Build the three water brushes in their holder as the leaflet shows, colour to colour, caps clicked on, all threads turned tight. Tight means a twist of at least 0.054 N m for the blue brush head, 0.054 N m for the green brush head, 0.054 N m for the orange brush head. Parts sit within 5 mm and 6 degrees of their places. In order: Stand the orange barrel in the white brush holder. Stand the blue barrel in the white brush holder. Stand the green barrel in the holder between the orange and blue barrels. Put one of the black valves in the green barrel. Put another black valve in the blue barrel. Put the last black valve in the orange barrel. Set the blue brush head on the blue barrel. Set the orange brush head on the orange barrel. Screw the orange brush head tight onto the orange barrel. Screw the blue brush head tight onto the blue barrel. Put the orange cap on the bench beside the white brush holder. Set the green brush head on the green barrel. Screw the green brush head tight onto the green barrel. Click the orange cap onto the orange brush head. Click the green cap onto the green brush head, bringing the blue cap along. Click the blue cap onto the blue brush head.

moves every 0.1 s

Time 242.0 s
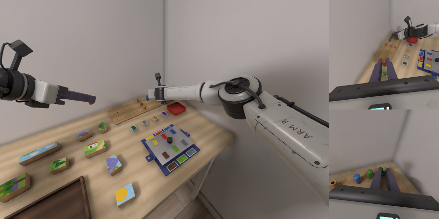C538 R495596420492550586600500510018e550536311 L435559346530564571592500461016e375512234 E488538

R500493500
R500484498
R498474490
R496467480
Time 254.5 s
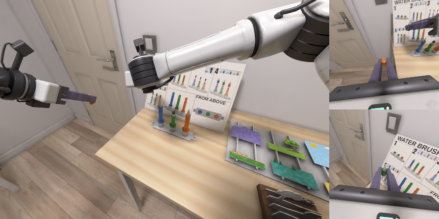C538 R486555373490550586599500511018e563498303 L435559346530564571592500461016e376512234 E488538

B509500449
B508500456
B506500464
L499500499 B505500472
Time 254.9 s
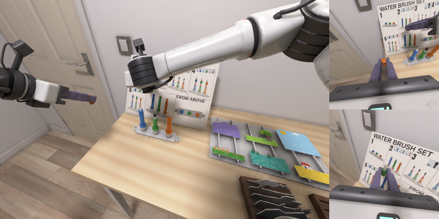C538 R486555373490550586599500511018e563498303 L435559346530564571592500461016e376512234 E488538

R499499499 B504500480
B502500489
R498500500 L499500500
hold
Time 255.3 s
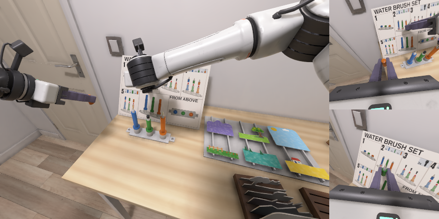C538 R486555373491550586599500511018e563498303 L435559346530564571592500461016e375512234 E488538

R500500500500499500500
hold
hold
hold
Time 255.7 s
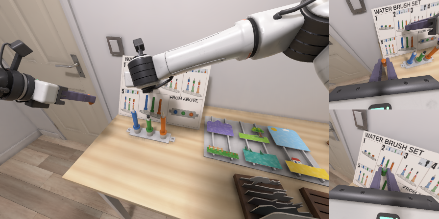C538 R486555373490550586599500512018e563499303 L435559346530564571592500461016e375512234 E488538

R500499492 L504501496500503500500
R501499482 L511503492500508500500
R502503468 L519510485500514500500
R503509456e498493496 L527517479500520500500
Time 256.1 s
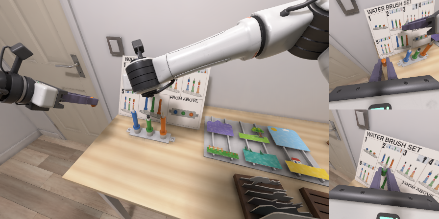C538 R486555367490550586599500512018e564497303 L438560343536564568589500454016e374514233 E488538

R503513450e494492495 L531521475500523500500
R502515450e489495497 L532523474500524500500
R502517457e487498499 L533525474500525500500
R502518466e486501500 L532525475500526500500
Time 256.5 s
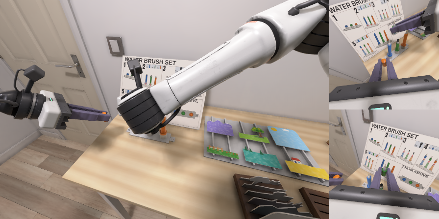C538 R487562344489549586599500512018e560495301 L453571331559564550564500424016e373522235 E488538

R501517481e489504502 L532526475500526500500
R500514494 L530526476500525500500
R500511500 L525524479500521500500
R500507500 L519522484500517500500
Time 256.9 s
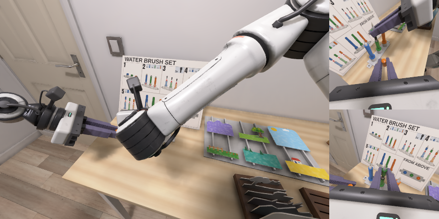C538 R488567339490550586599500512018e556497302 L465580322572564528536500407016e375529242 E488538

L511518491500510500500
R500501500 L503514498
L500509500
L499506500
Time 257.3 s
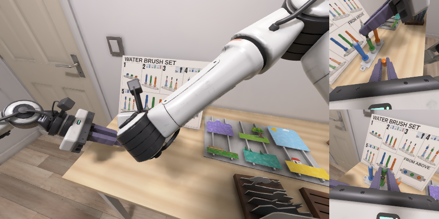C538 R488568339490550586599500512018e556498302 L469588319575564519525500403016e376532245 E488538

L500503500
hold
hold
hold
R500501501 L499502501
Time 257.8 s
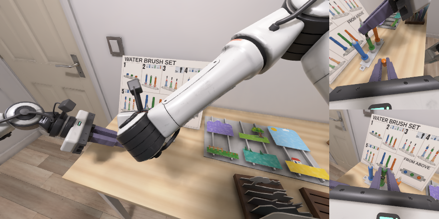C538 R488568339490550586599500512018e556498302 L469589319575564519525500403016e376533245 E488538

R500502501 L498504502
R500505501 L499508501
R500507500 L500512500
R500509500 L500514500
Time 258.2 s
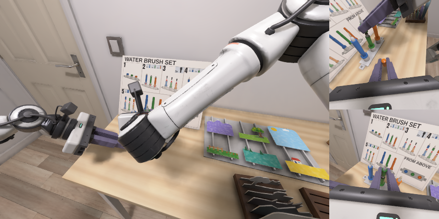C538 R488570340490550586599500512018e556499303 L468592319575564519525500403016e376534245 E488538

R500508500 L499514500
R500507500 L500511500
R500505500 L500507500
R500503500 L500504500
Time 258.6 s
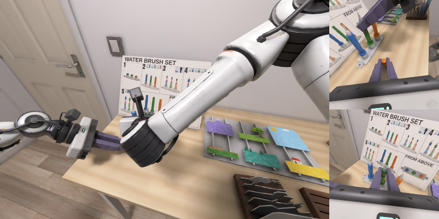C538 R488573340490550586599500512018e555501304 L468597319575564519525500403016e376536246 E488538

R499502500 L500503500
hold
R500501500
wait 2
R500501500499500500514 L500501500500500500514
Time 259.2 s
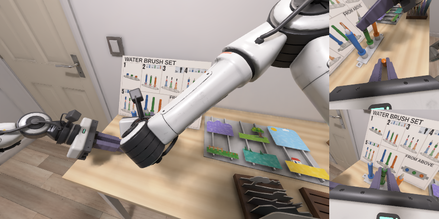C538 R487574340490550586599500512018e554501304 L468597319575564519525500403016e376537246 E488538

hold
hold
hold
hold
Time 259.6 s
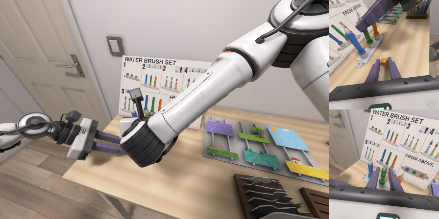C538 R487574340490550586599500512032e554501304 L468598319575564519525500403030e376537246 E488538

hold
R500500500498497500500 L499497500
R500500500492493499500 L497493500
R500500500486488497500e537491497 L495489499
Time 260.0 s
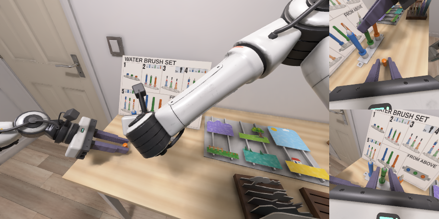C538 R487574340486555582599500517032e559500304 L468596319575564519525500403030e376536245 E488538

R500500499480482494500 L494485498
R500500498477478492500 L494481499500496500506
R499500498478476491500e526500496 L496476501501488499500e493484482
R499499498481475491500 L500478504501482498500e494482483
